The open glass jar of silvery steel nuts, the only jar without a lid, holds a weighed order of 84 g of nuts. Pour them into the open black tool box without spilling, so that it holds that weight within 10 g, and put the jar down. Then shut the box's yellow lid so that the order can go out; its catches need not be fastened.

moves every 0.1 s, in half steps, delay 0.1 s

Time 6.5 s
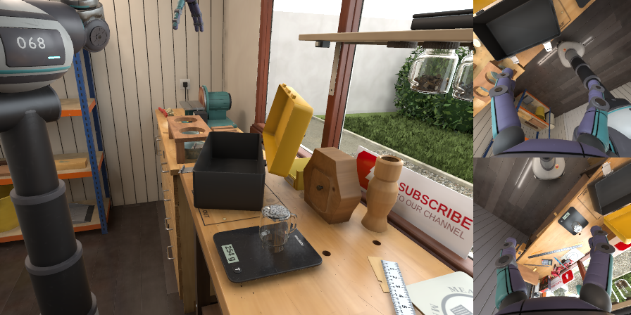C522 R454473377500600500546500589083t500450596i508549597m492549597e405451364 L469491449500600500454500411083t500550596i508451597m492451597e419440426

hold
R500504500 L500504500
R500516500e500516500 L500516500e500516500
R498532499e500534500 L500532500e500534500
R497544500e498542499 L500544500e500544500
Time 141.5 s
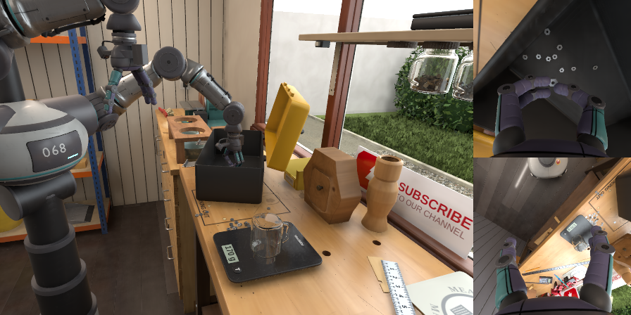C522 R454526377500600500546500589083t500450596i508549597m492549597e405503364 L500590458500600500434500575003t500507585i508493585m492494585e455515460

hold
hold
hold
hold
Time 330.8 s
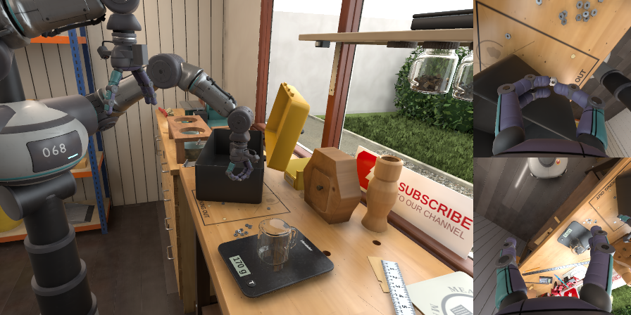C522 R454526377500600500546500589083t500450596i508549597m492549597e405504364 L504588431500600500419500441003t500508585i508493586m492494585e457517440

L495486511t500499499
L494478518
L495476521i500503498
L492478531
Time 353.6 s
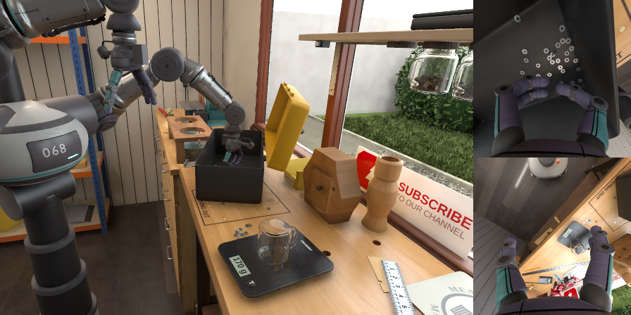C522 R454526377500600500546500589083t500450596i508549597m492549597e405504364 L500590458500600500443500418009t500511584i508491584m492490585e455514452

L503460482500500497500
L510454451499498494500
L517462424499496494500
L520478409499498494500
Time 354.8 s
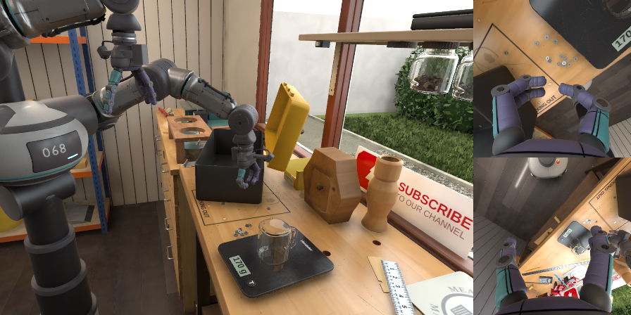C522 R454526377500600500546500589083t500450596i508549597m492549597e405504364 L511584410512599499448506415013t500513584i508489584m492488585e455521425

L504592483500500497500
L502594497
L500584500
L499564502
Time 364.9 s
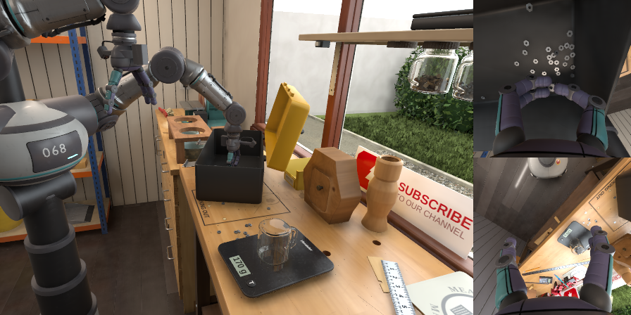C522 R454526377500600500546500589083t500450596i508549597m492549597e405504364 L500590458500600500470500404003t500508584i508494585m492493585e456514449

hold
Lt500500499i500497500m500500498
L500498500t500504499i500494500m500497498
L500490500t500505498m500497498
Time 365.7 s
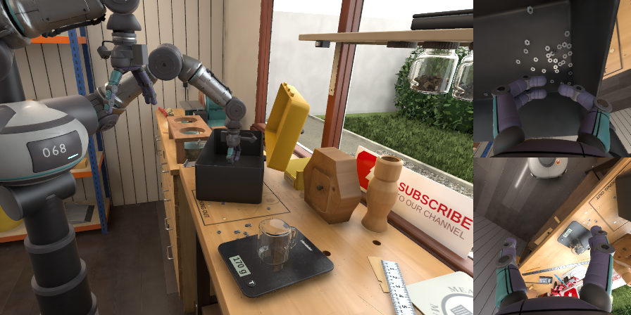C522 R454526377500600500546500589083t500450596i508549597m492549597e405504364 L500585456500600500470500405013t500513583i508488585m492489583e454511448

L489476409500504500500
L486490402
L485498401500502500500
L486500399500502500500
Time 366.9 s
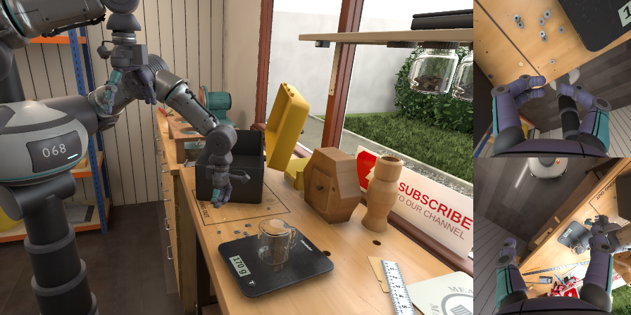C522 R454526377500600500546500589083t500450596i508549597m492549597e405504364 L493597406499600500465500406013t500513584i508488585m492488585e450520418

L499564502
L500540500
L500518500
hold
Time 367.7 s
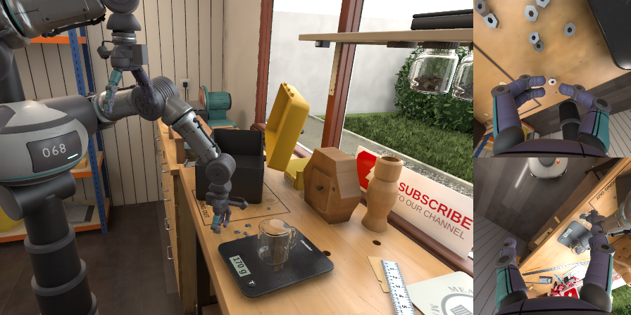C522 R454526377500600500546500589083t500450596i508549597m492549597e405504364 L493612406500600500465500406013t500513584i508488585m492488585e454530417

L498518499
L500516500
L499510502
hold
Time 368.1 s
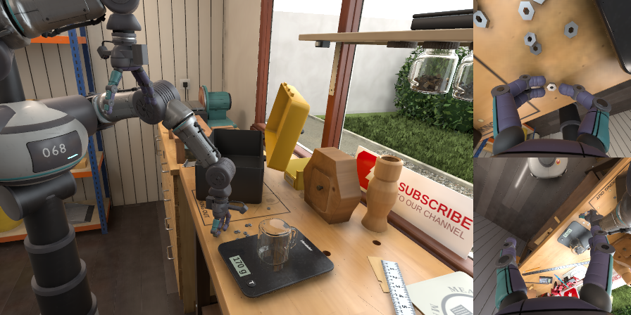C522 R454526377500600500546500589083t500450596i508549597m492549597e405504364 L493615406500600500465500406013t500513584i508488585m492488585e455533417

hold
Lt500499500i500501500m500501500
Lt500495500i500504500m500504500
Li500505500m500505500
Lt500499500i500501500m500501500
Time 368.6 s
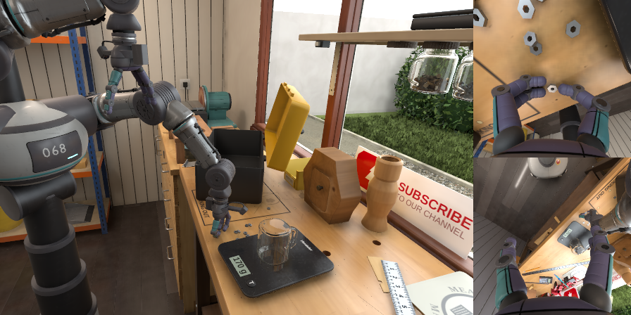C522 R454526377500600500546500589083t500450596i508549597m492549597e405504364 L493616406500600500465500406012t500512584i508489585m492489585e455533417

Lt500499499i500501499m500501499
hold
Li500501500m500501500
Lt500499500
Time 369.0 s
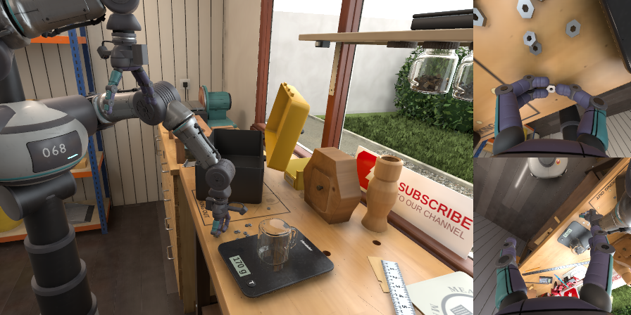C522 R454526377500600500546500589083t500450596i508549597m492549597e405504364 L493616406500600500465500406006t500509583i508492584m492491584e455533417

Lt500499501i500501501m500501501
L500498500t500499500m500501500
L500496500i500501500
L500492500t500499499m500502499
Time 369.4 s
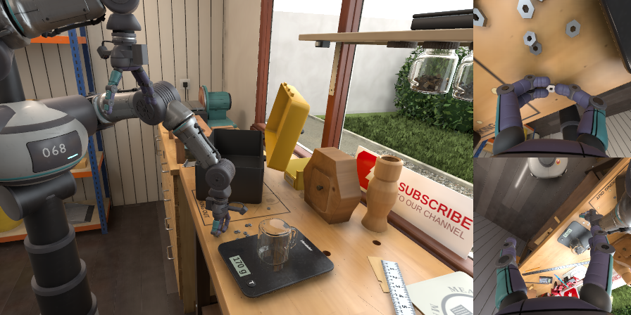C522 R454526377500600500546500589083t500450596i508549597m492549597e405504364 L493615406500600500465500406005t500508584i508493584m492492585e455533417

L499486502
L501464523t500499500i500501500m500502500
L502436548t500499500m500501500
L503420561
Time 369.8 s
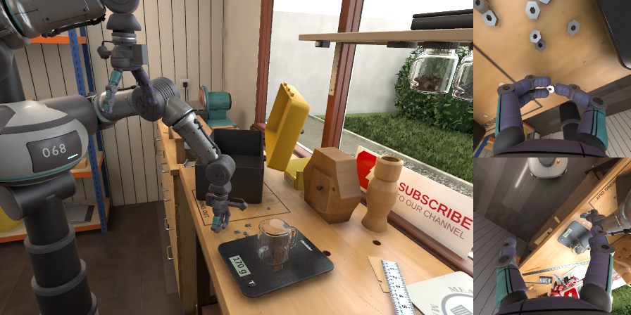C522 R454526377500600500546500589083t500450596i508549597m492549597e405504364 L493611408500600500465500406004t500508583i508493584m492492584e455529418

L504418564t500500501m500501500
L503430558t500499500i500501500
L501462533m500502499
Lt500499500i500500501m500502500
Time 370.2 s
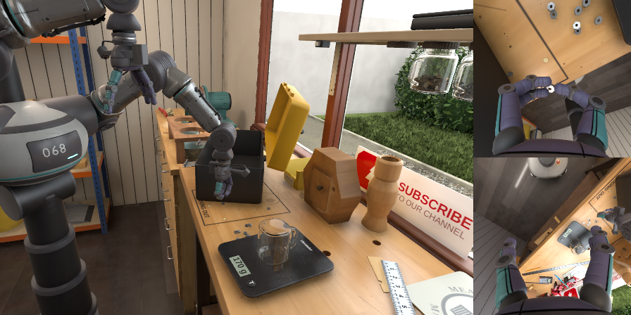C522 R454526377500600500546500589083t500450596i508549597m492549597e405504364 L494595421500600500465500406004t500508584i508494584m492492585e452516426

Li500499500
L500498500t500499500i500499500
L500490507m500502499
L500480517
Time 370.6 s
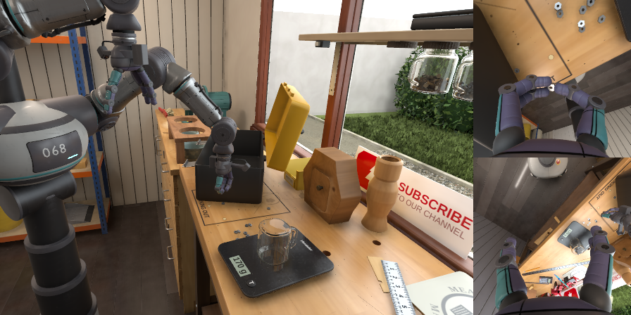C522 R454526377500600500546500589083t500450596i508549597m492549597e405504364 L494594423500600500465500406003t500508584i508494585m492493586e452515427

L501474523
L501470526t500498499m500502498
L503464544
L503456571m500503498
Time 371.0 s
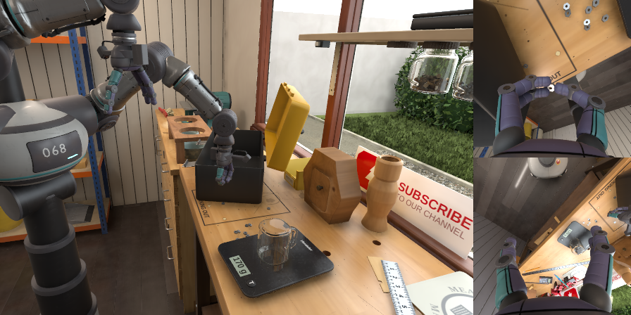C522 R454526377500600500546500589083t500450596i508549597m492549597e405504364 L494588427500600500465500406003t500508584i508494585m492493585e450511430

L505462590
L506478598
L506506595
L504530584
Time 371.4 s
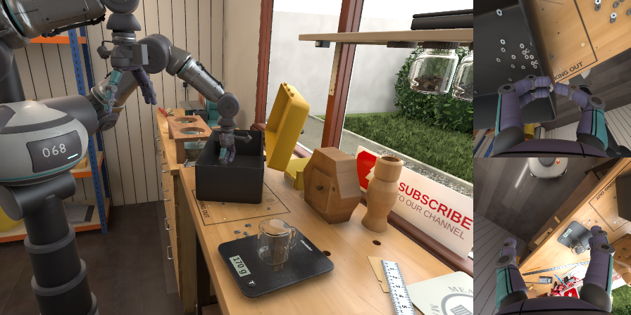C522 R454526377500600500546500589083t500450596i508549597m492549597e405504364 L495581445500600500465500406003t500507584i508493585m492493585e450507441

L502540556
L501542523
L501528506
L500512500
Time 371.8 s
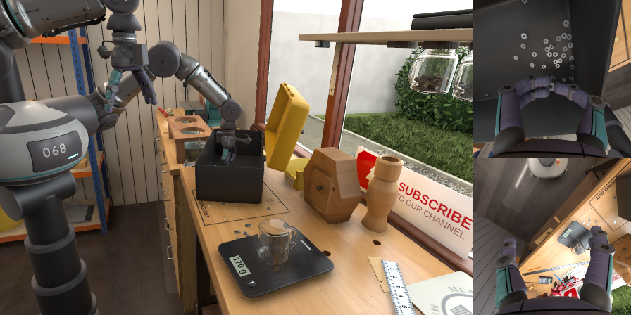C522 R454526377500600500546500589083t500450596i508549597m492549597e405504364 L496587458500600500465500406003t500507584i508493585m492493585e453511449

hold
Lt500498498
Lm500504498
hold
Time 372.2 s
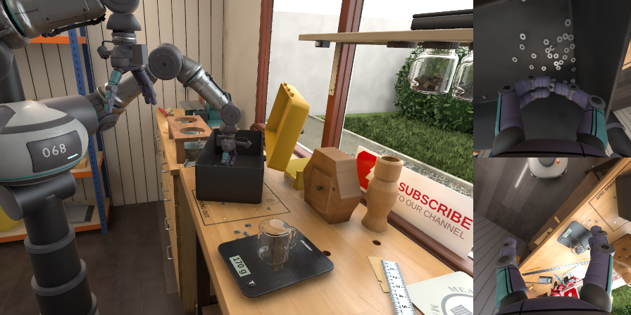C522 R454526377500600500546500589083t500450596i508549597m492549597e405504364 L496590458500600500465500406003t500507584i508493585m492493585e454512449

hold
hold
hold
hold
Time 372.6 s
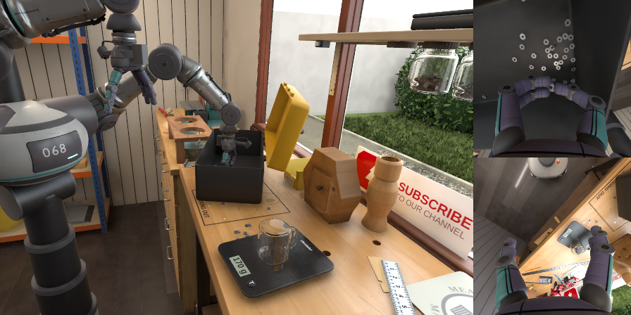C522 R454526377500600500546500589083t500450596i508549597m492549597e405504364 L496590458500600500465500406003t500507584i508493585m492493585e454512449

hold
Li500499500m500503498
L500496500t500502499i500496500m500499498
L500492500t500504499i500495500m500497498
L500476497500504500500t500505500m500497499
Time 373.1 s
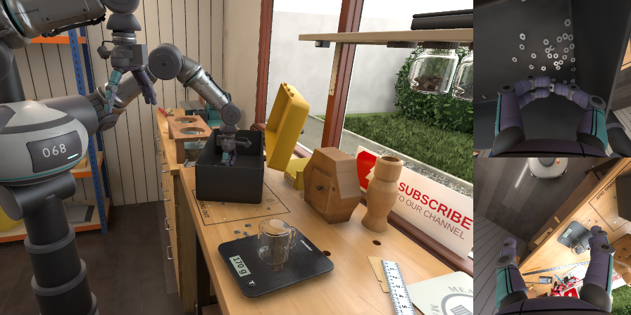C522 R454526377500600500546500589083t500450596i508549597m492549597e405504364 L496590458500600500465500406003t500507584i508493585m492493585e454512449

L500462490500510500500t500504500m500497500
L505456459500518500500t500502501m500497501
L510460424498526499500m500498501
L512474403500530500500
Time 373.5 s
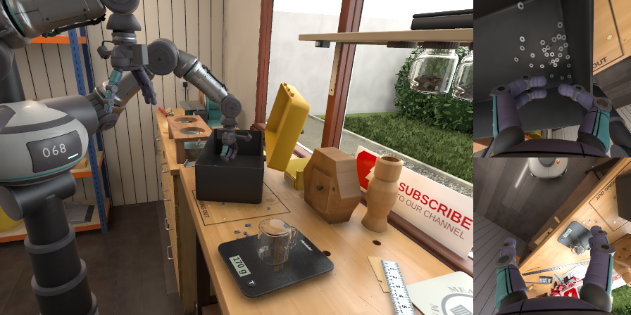C522 R454526377500600500546500589083t500450596i508549597m492549597e405504364 L497583454500600500458500409012t500512583i508489585m492490584e451509447

L513488396500528500500
L514496394500528500500
L514500394500528500500
L514502394500528500500
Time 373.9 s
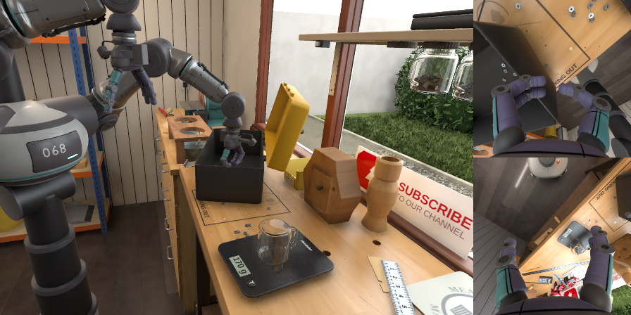C522 R454526377500600500546500589083t500450596i508549597m492549597e405504364 L500579432500600500439500421013t500513584i508488585m492489584e451510436

L513504396498528499500
L512518400498528499500
L512538410500526500500
L510566438500518500500
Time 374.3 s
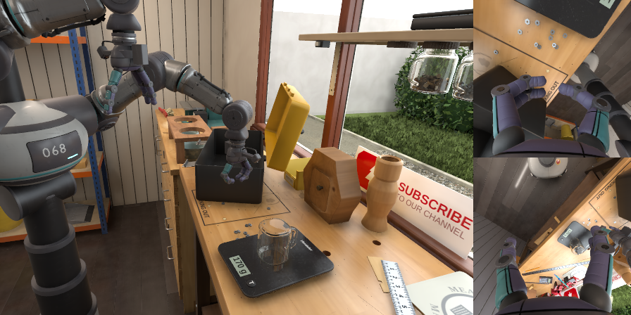C522 R454526377500600500546500589083t500450596i508549597m492549597e405504364 L502581409500600500423500436013t500513584i508488585m492489584e453518425

L505590469500512500500
L501600488500508500500
L500598497498506499500
L499578502
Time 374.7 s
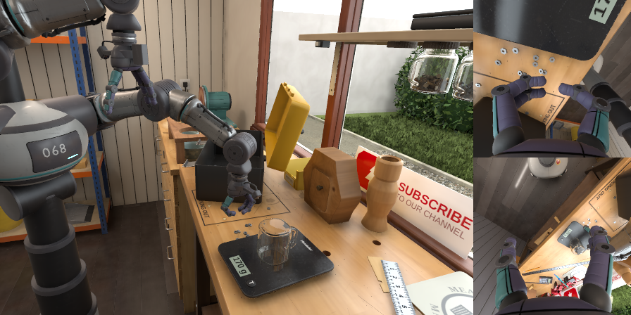C522 R454526377500600500546500589083t500450596i508549597m492549597e405504364 L504599400500600501417500444013t500513584i508488585m492489584e457534420

L499552502500502500500
L500526500
hold
hold
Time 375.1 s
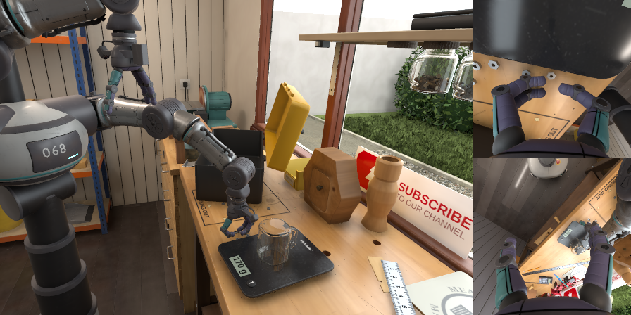C522 R454526377500600500546500589083t500450596i508549597m492549597e405504364 L504612400500600500416500446013t500513584i508488585m492489584e458543420

hold
L502510501
L502518501500498500500
L499518502
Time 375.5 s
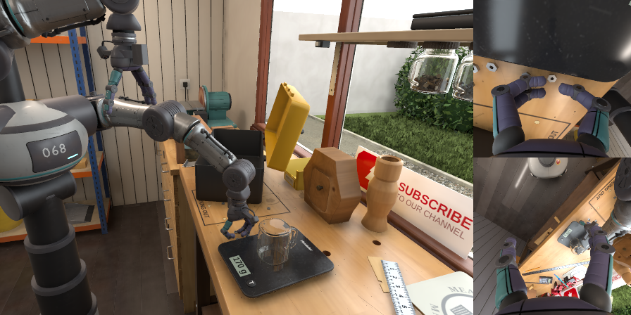C522 R454526377500600500546500589083t500450596i508549597m492549597e405504364 L504614400500600500416500446013t500513584i508488585m492489584e459544420

L500512500
hold
hold
Lt500498500i500501500m500501500
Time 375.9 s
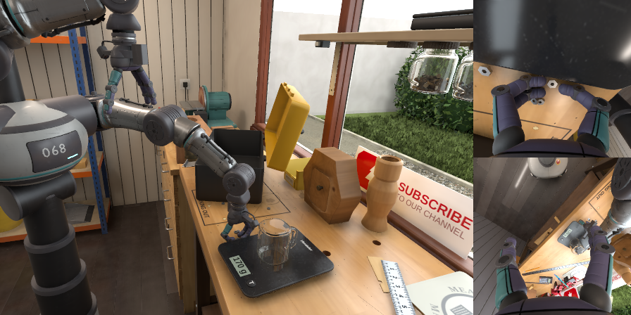C522 R454526377500600500546500589083t500450596i508549597m492549597e405504364 L504616400500600500416500445013t500513584i508489584m492489584e459547420

Lt500495500i500505500m500504500
Lt500495500
Lt500499500i500501500m500501500
Lt500499499i500501500m500501500
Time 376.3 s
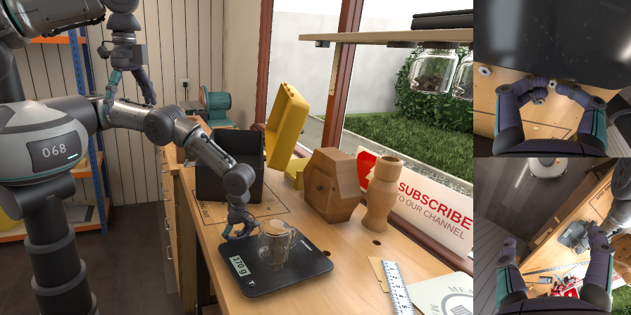C522 R454526377500600500546500589083t500450596i508549597m492549597e405504364 L504615400500600500416500445006t500509584i508492585m492492584e459547420

hold
hold
hold
Lt500499500
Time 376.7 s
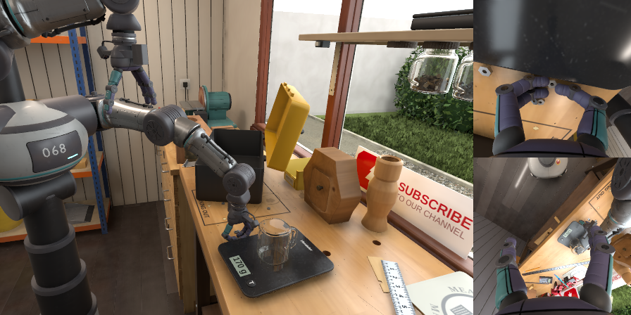C522 R454526377500600500546500589083t500450596i508549597m492549597e405504364 L504616400500600500416500445006t500509583i508492585m492492584e459547420

hold
Lm500501500
L499498502
L499496502t500498499i500502499
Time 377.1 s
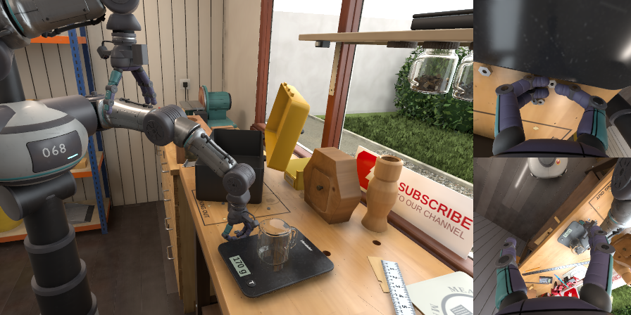C522 R454526377500600500546500589083t500450596i508549597m492549597e405504364 L504615400500600500416500445005t500508584i508492585m492492584e459547420

L500492500
L499484504
L497458532t500501500i500500501
L495432563t500499500i500501500m500501500
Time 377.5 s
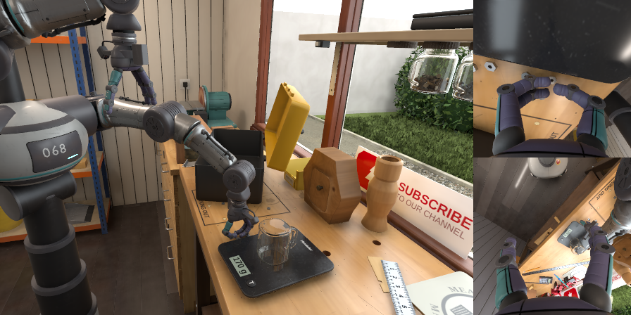C522 R454526377500600500546500589083t500450596i508549597m492549597e405504364 L504613401500600500416500445002t500507583i508493584m492493584e459545420

L491422575
L492422577t500499500
L493422576t500501501i500500501m500500501
L493424579t500501501i500500501
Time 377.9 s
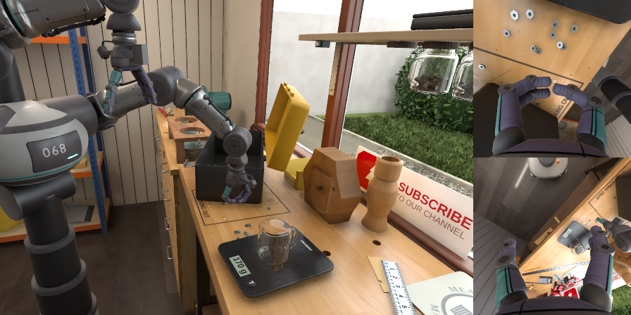C522 R454526377500600500546500589083t500450596i508549597m492549597e405504364 L502596417500600500416500445001t500506583i508494584m492494584e458525428

L493432586
L493444593
L494462599
L493482603
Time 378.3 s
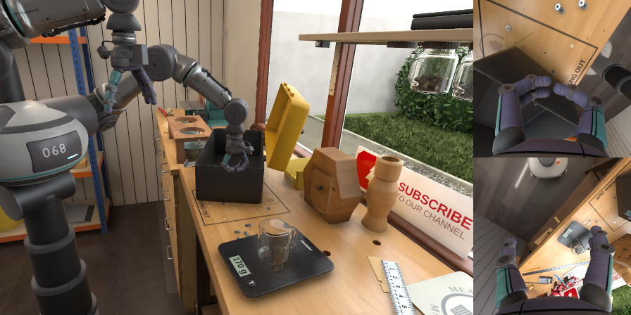C522 R454526377500600500546500589083t500450596i508549597m492549597e405504364 L501582437500600500416500445002t500507584i508494585m492493585e454512440

L494508599
L493530586
L497542552
L499542519
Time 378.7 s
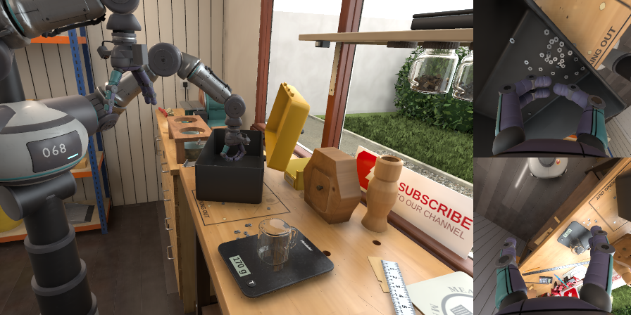C522 R454526377500600500546500589083t500450596i508549597m492549597e405504364 L500585456500600500416500445002t500507584i508494585m492493585e453511452

L499526502
hold
L500500500
hold
Lt500502501i500498500m500498500
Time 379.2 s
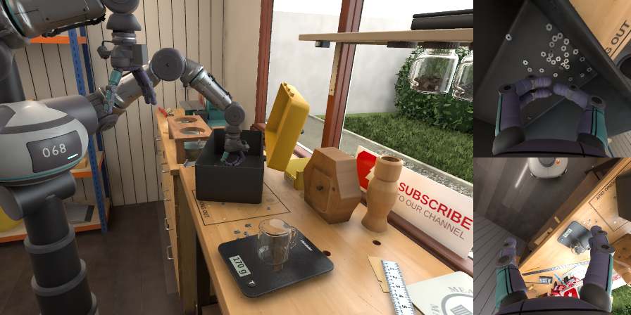C522 R454526377500600500546500589083t500450596i508549597m492549597e405504364 L500590457500600500416500445002t500507584i508494585m492493585e455514453

Lt500505501i500495500m500495500
Lt500505500i500495500
hold
hold
hold
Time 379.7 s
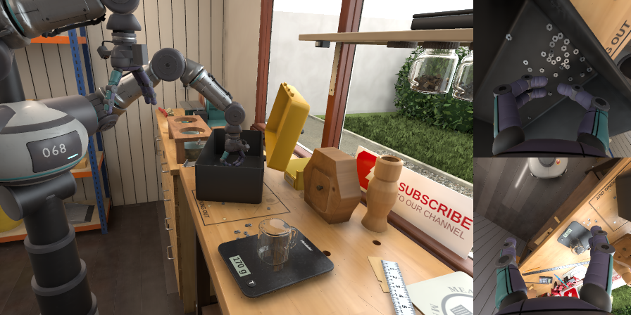C522 R454526377500600500546500589083t500450596i508549597m492549597e405504364 L500590457500600500416500445011t500511584i508490585m492490585e455514453

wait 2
L500482500500498497500t500496500i500504500m500504500
L501464496499494494500t500494500i500505500m500505500
L516454474498484489500i500505500m500505500
L533454450496476485500t500496500i500506499m500505499
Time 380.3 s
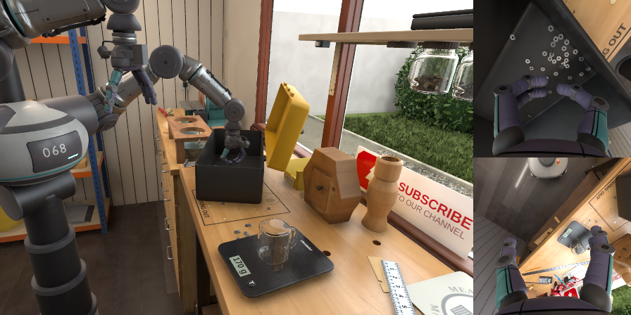C522 R454526377500600500546500589083t500450596i508549597m492549597e405504364 L500586457502600500417502444007t500509584i508491585m492491585e454512453

L546468432496474482500t500497500i500506499m500505499
L550486423495474479500t500497500i500505500m500505500
L552496419495472479500t500496500
L555500419495472479500t500499499i500501499m500501499
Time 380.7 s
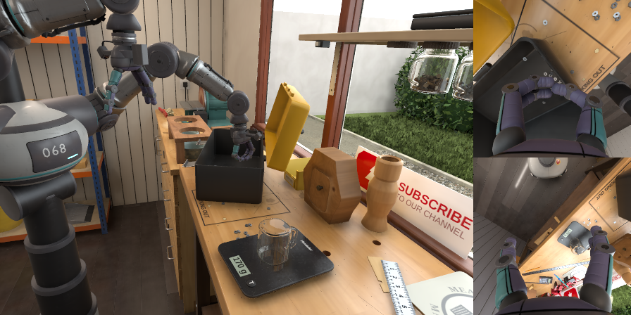C522 R454526377500600500546500589083t500450596i508549597m492549597e405504364 L509580444515599498430510429000t500505584i508497585m492497585e453511444

L554502421497474480500t500498499i500502499m500502499
L553506422497474480500
L549524427494474481500i500502499
L541548439496476482500
